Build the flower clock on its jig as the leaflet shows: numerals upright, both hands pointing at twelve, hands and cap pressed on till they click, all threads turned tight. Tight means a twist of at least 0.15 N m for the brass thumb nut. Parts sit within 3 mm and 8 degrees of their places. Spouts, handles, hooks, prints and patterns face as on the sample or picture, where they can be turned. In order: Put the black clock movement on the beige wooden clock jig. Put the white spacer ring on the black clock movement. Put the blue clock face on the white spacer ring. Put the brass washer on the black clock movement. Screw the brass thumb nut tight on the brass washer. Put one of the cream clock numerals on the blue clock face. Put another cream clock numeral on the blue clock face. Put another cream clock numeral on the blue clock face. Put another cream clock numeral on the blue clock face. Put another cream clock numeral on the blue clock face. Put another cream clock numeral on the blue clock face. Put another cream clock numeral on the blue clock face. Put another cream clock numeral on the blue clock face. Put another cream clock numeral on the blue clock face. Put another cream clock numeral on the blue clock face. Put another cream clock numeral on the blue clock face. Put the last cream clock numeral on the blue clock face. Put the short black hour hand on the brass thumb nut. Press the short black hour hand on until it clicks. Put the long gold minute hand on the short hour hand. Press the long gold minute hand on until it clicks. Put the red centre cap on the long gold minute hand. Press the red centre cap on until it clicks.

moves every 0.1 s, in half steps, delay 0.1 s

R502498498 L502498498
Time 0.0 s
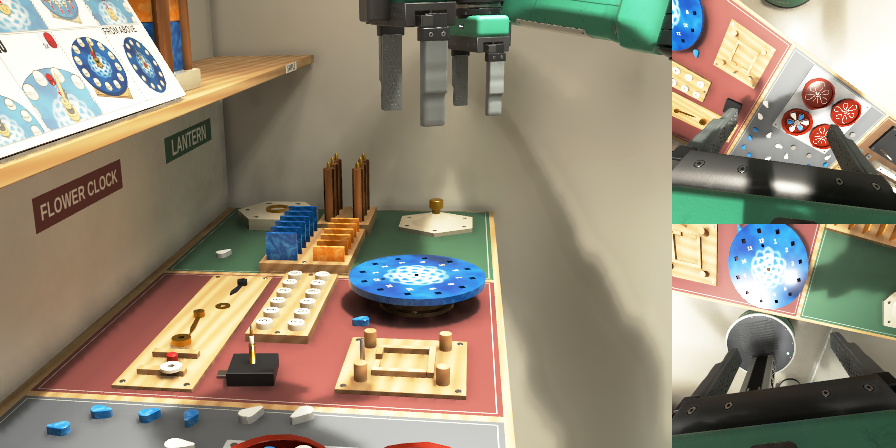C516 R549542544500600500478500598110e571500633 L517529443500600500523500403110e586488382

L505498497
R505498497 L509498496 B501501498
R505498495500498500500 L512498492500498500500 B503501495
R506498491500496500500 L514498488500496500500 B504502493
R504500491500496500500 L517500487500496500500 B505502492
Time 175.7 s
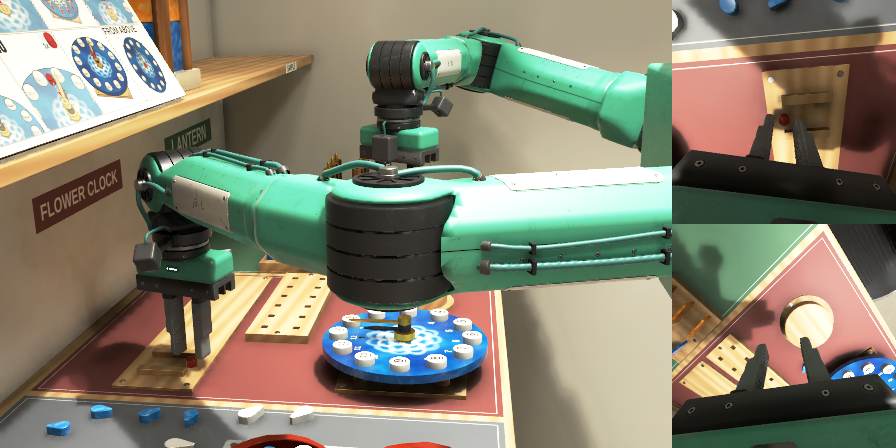C516 R522580545500600500576500435040e566530625 L453606482500600500409500541024e511549408

hold
R502498498
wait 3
R501498496 L501500496
hold
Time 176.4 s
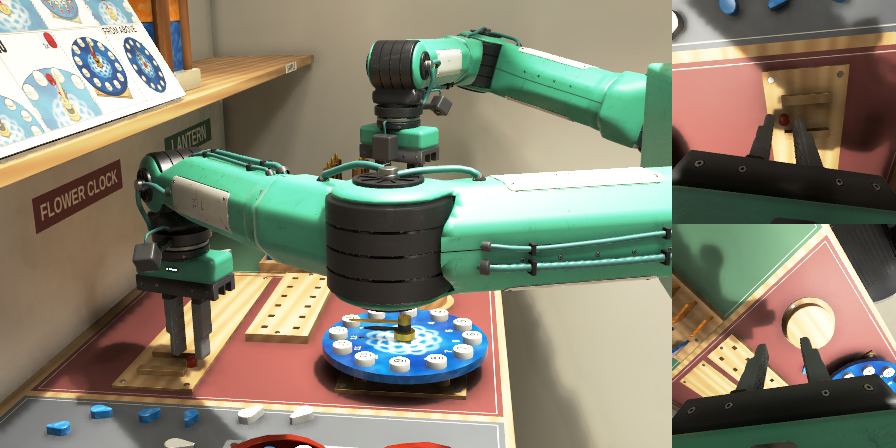C516 R522580545500600501576500436040e567530626 L453606481500600500409499541024e511549408

L502498498
hold
hold
L502512502
L504522503
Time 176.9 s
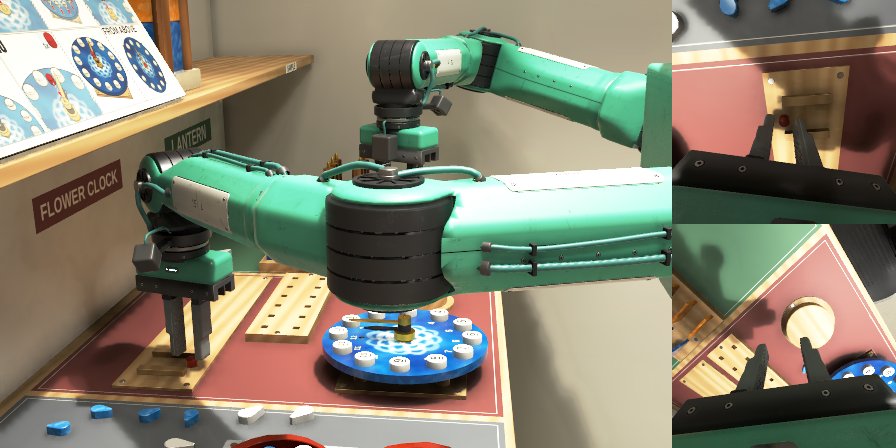C516 R522580545500600501576500435040e566530625 L453606481500600500409499541024e511549408

L504518503
hold
hold
L502498498500500500476
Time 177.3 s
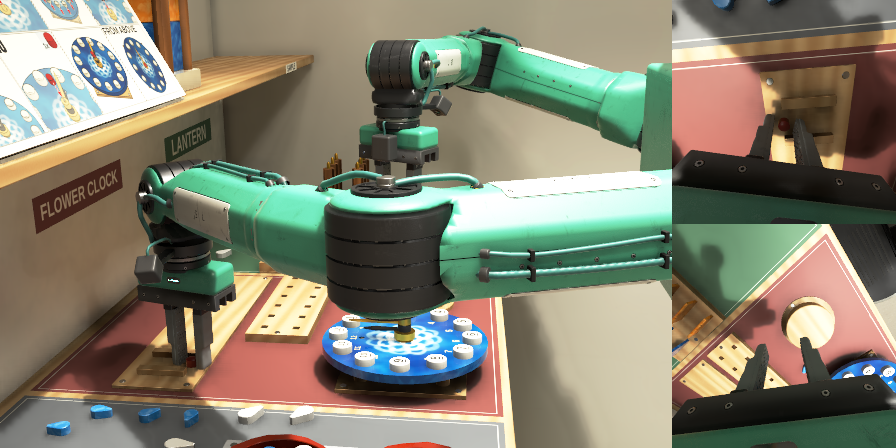C516 R521580545500600501576500436040e566530625 L453609482500600500409500541024e511551408

hold
hold
hold
L502496500
L508484499500496500500
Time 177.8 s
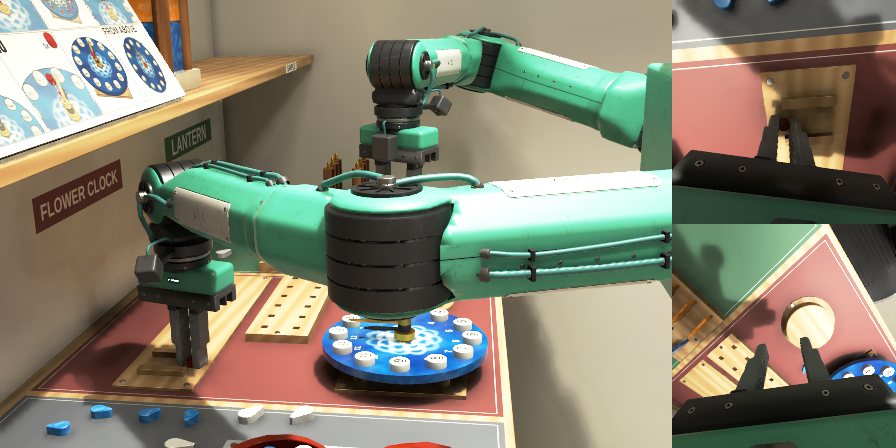C516 R522580545500600501576500436040e566530625 L453609482500600500409500541013e511551408

L521472498500492500500
L545468496500480500500e507480475
L568472496500470500500
L578474496500466500500
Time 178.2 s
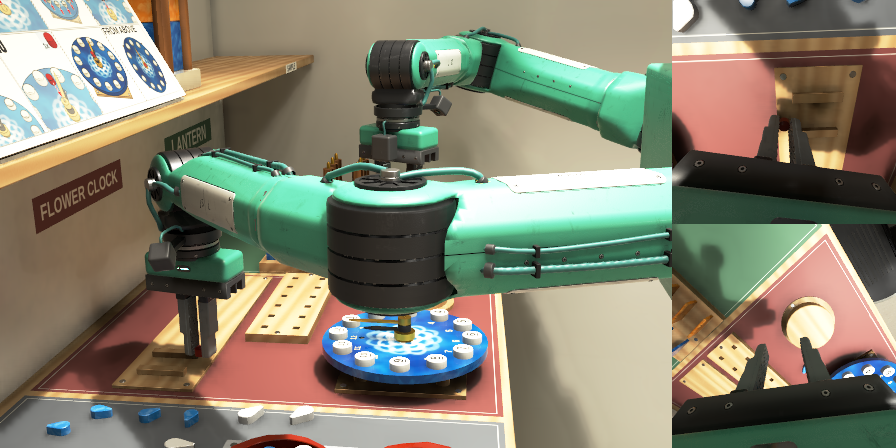C516 R521580545500600501576500436040e566530625 L457605481500600500406499534013e511548405

L580476494500464500500
L580476494500464498500
L580476496500464498500e509488475
L580476496500464498500e511482474
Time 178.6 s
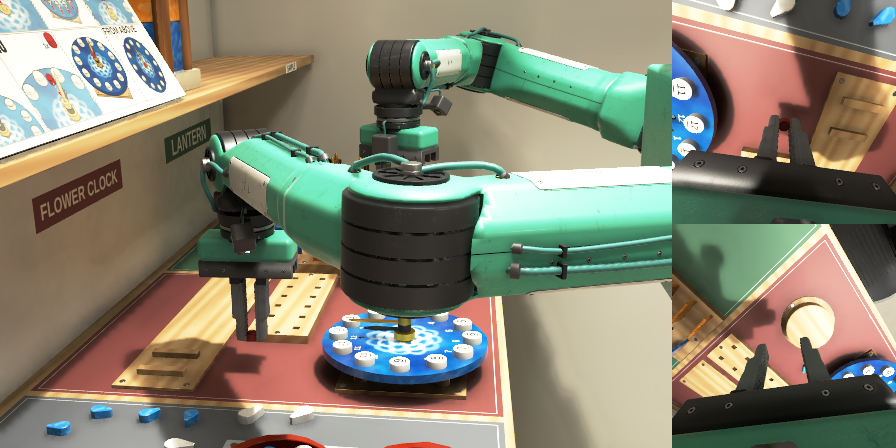C516 R522580545500600501576500435040e566530625 L474600481499600500400499508013e514546396

L580476494500464500500
L580478496500464498500
L580476496500464498500
L580480496500464498500
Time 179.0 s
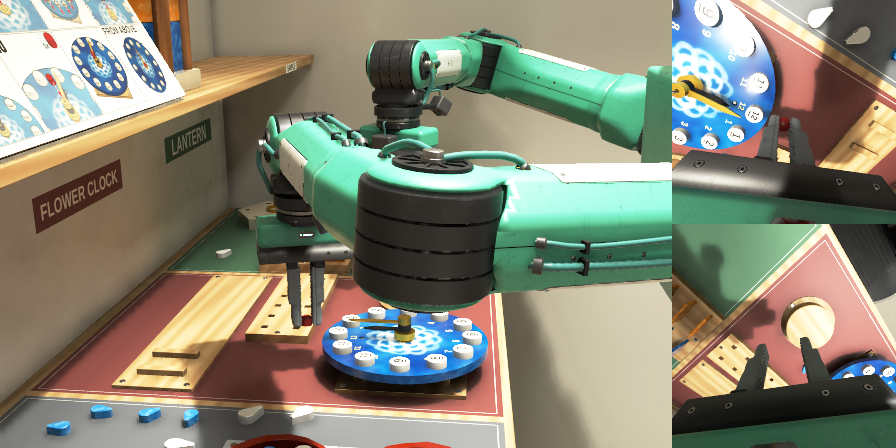C516 R522580545500600501576500435040e566530625 L491595480499600500402499481013e516542390

R502500500 L580482496500464500500
L580486496498464500500e504486491
L576488496498466498500e504486491
L566490496500470498500e505486495
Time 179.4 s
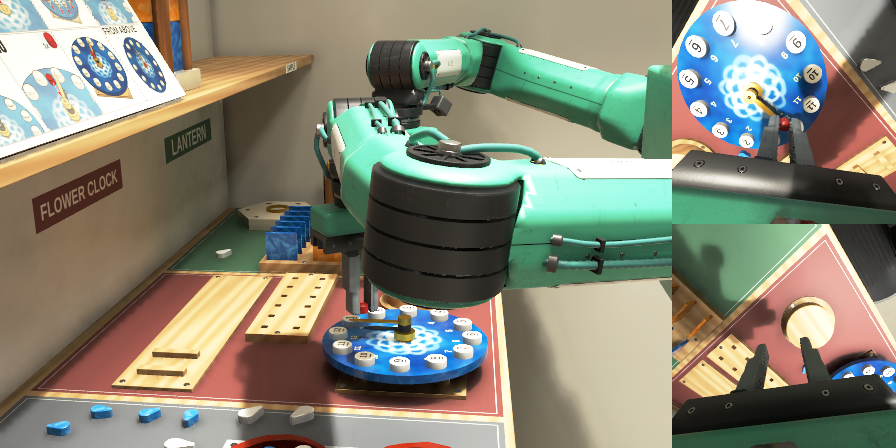C516 R522580545500600501576500436040e566530626 L506592479499600500409499459013e518540387

L549496497500478500500e503494496
L527498499500488500500
L510504500
hold
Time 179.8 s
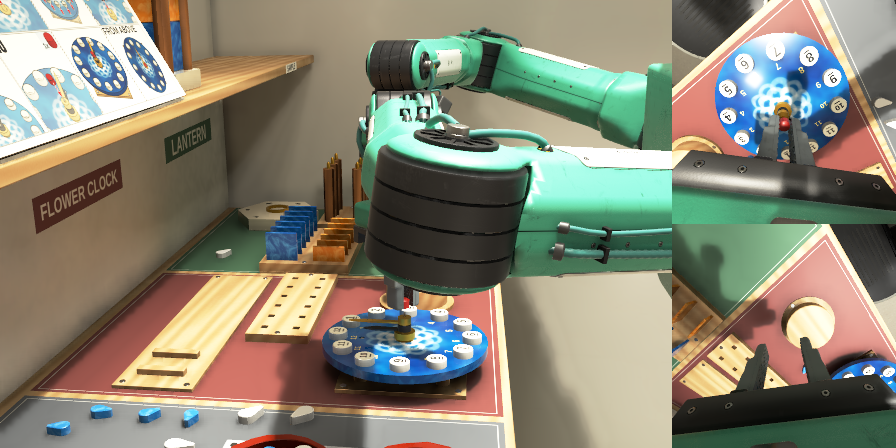C516 R522580545500600501576500435040e566530626 L518591479499600500419499442013e519537386

hold
hold
L502500500
L500502500
L500506500
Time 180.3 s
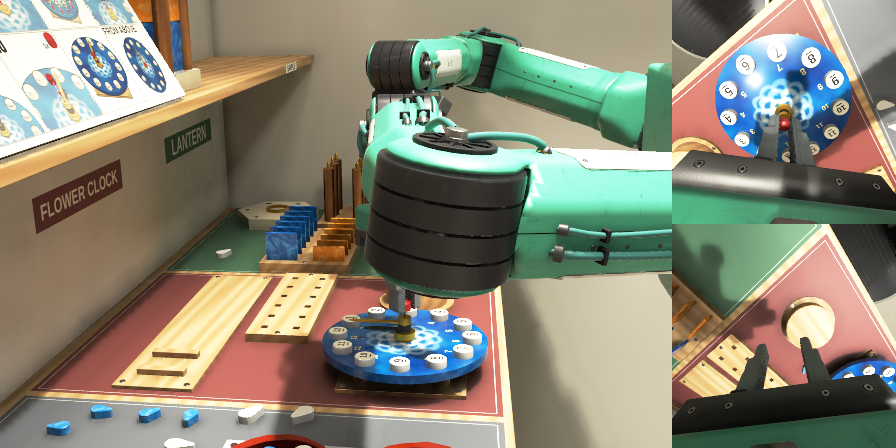C516 R522580545500600501576500436040e566530626 L518592479500600500419500441013e519538386

L502510500
hold
L502502500
hold
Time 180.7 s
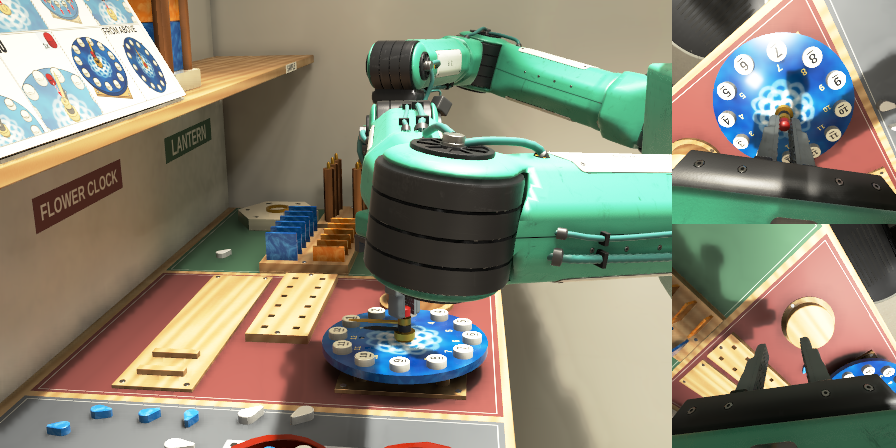C516 R521580545500600501576500436040e566530626 L518593479500600500419500441013e518539386

hold
L502498498500500500510
L502498498500500500509
hold
hold
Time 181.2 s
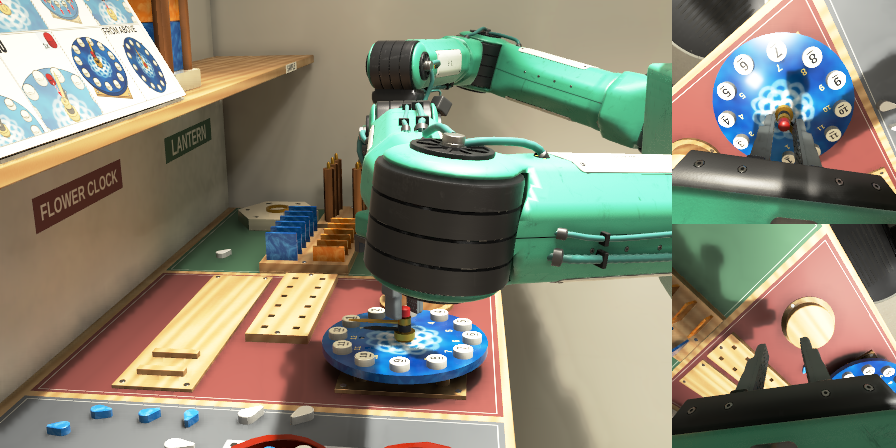C516 R521580545500600501576500436040e566530626 L518593479500600500419500441022e518539386

L502492500
L502478500
L502476500
L502486498
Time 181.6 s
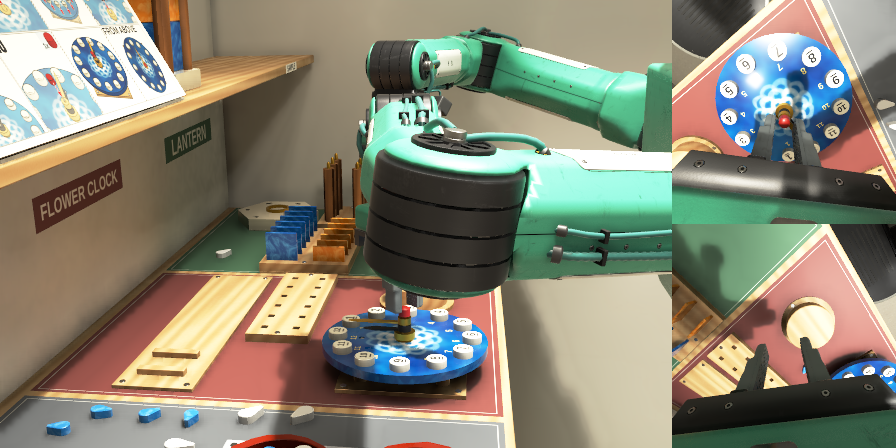C516 R521580545500600501576500435040e566530626 L518591479500600500419500441022e518538386

hold
hold
L500500500500500500478
hold
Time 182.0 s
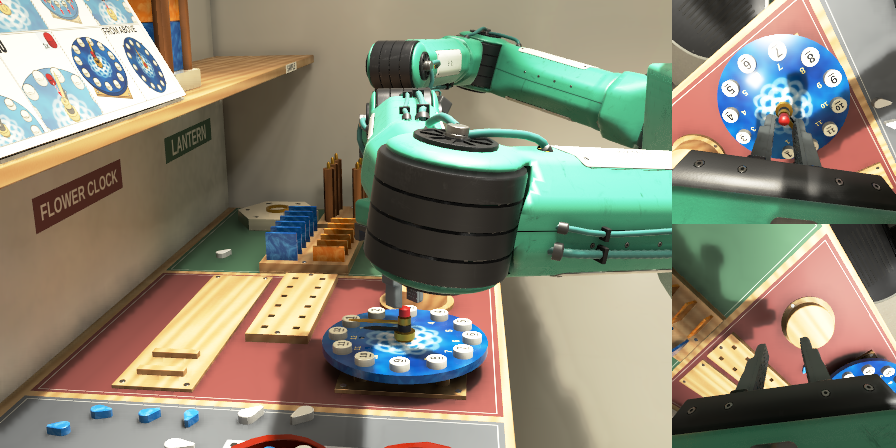C516 R521580545500600501576500436040e566530626 L518590479500600500419500441020e519537386

hold
L502498498
hold
L502506498
L502514500
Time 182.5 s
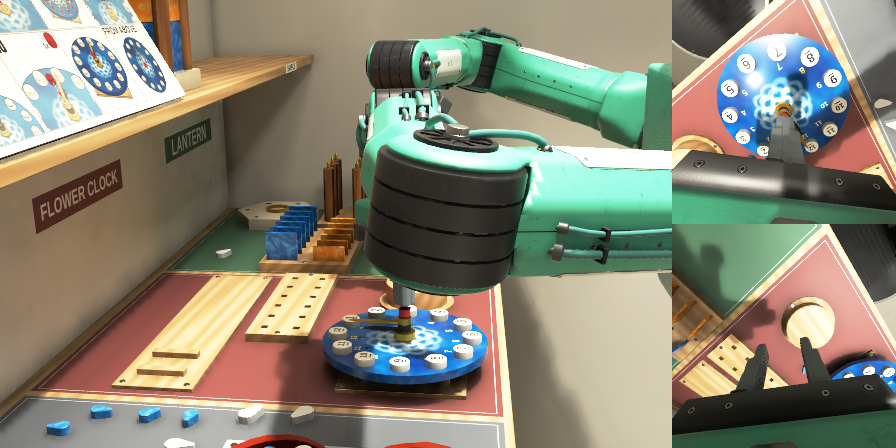C516 R522580545500600501576500436040e566530626 L518590479500600500419500441000e519537386

L502520500
L502524500
L502532498
L502538500
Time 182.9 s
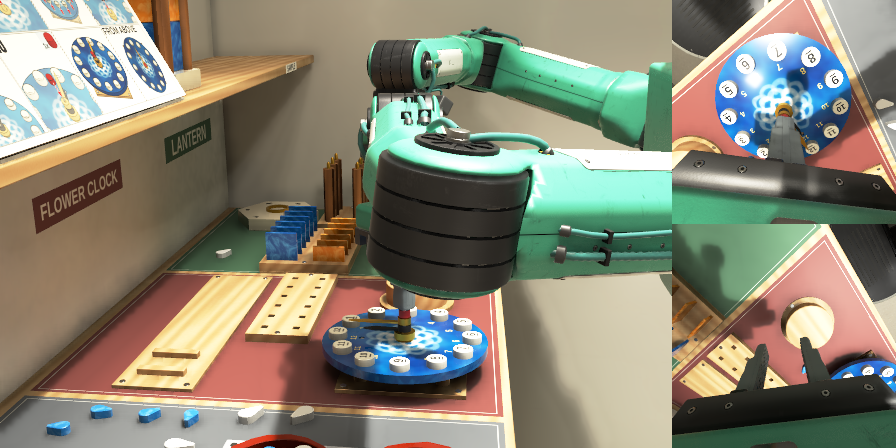C516 R522580545500600501576501436040e566530625 L518591479499600500419499441000e518538386

L502540500
hold
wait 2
L502536500
L500528500
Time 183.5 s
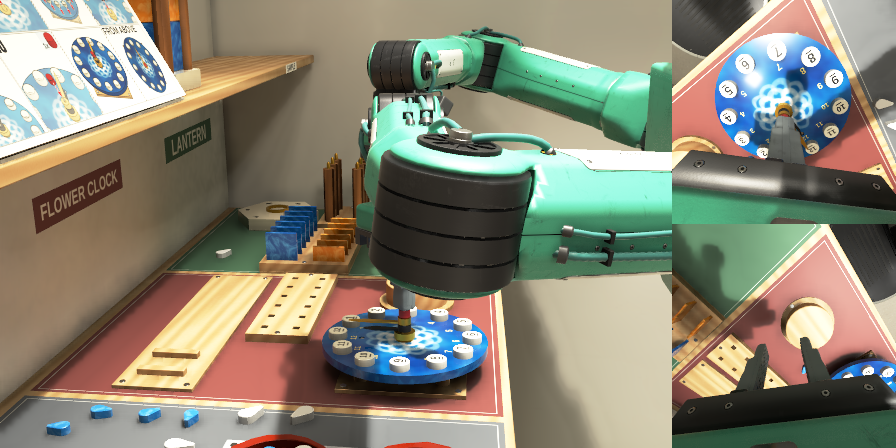C516 R522580545500600501576501436040e566530625 L518591479499600500419499441000e518539386

L500514500
L502496498500500498540
L509464494502500500540
L519430487502500502540e513460486
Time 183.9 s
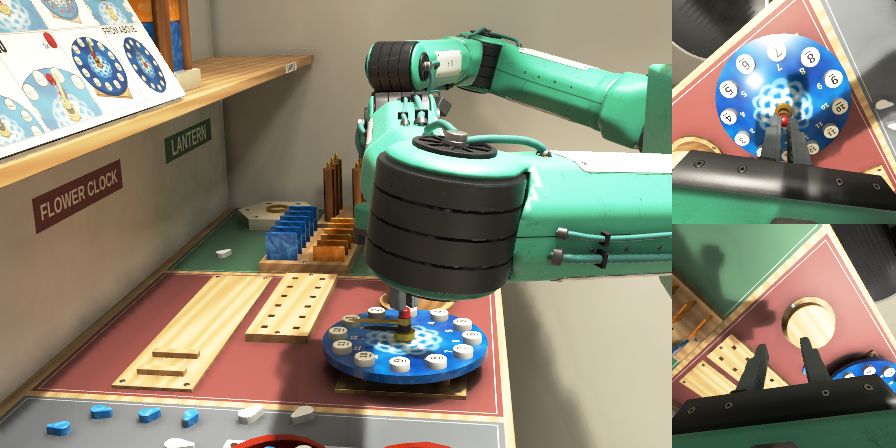C516 R521581545500600501576500435040e566530625 L518590478501600499419500441019e518539386

L530412479500500502540
L533418476500500500540
L524440480500500500531
L517460485
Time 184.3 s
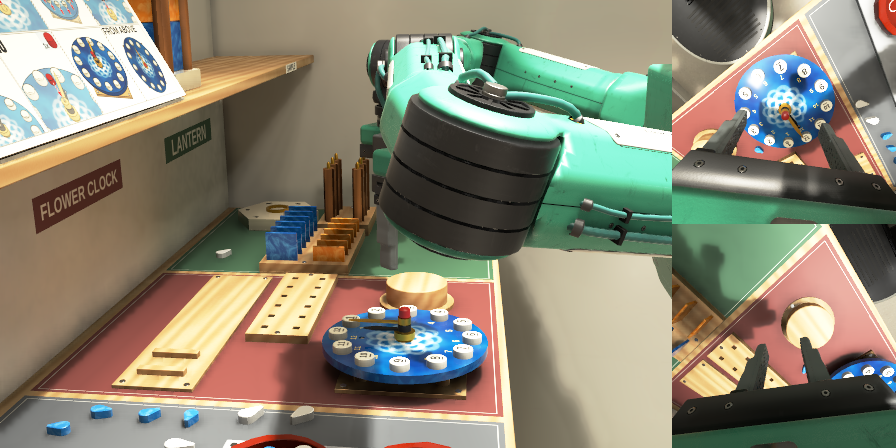C516 R522580545500600501576501436040e566530626 L524573474499600500419500441098e522530382

L509480494
L504492499
hold
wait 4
L502502500
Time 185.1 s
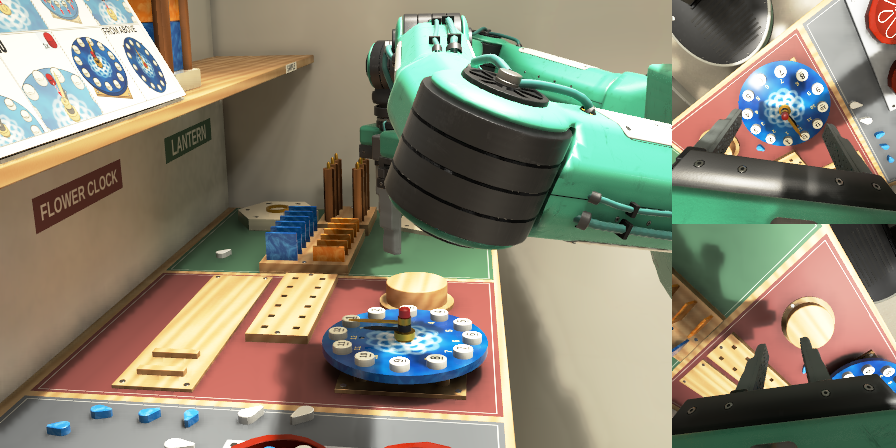C516 R522580545500600501576500436040e566530625 L525570473499600500419499441100e523527381

hold
hold
hold
hold
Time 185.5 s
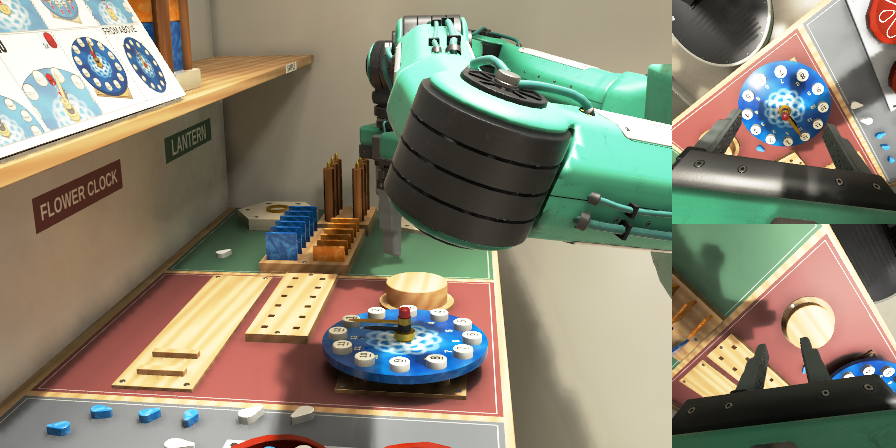C516 R521580545500600501576500436040e566530625 L525570473500600500419500441100e523528381

hold
hold
hold
hold
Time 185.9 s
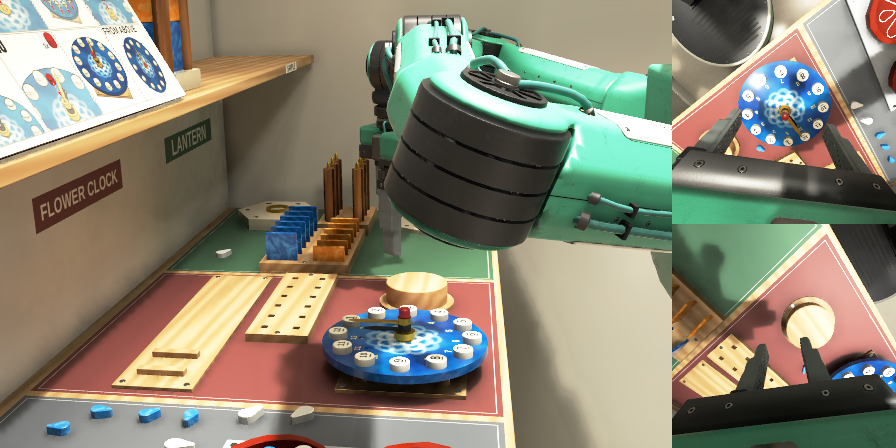C516 R522580545500600501576500436040e566530625 L525570473499600500419499441100e523528381

hold
hold
hold
hold
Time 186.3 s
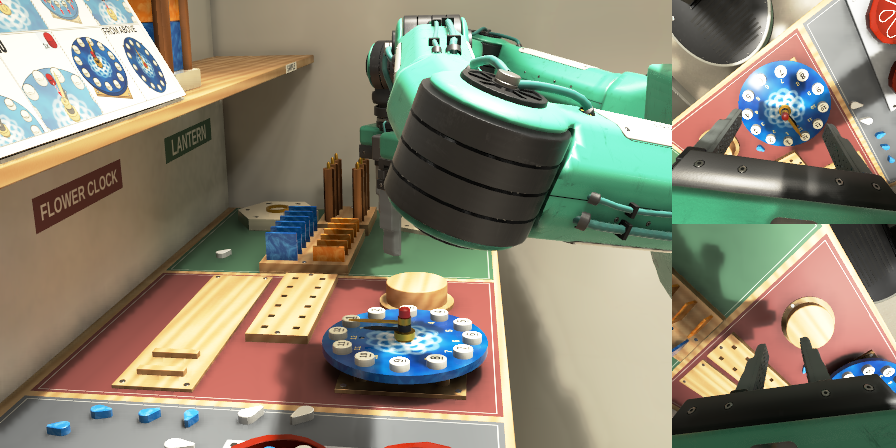C516 R522580545500600501576500435040e566530625 L525570473499600500419499441100e523528381

done
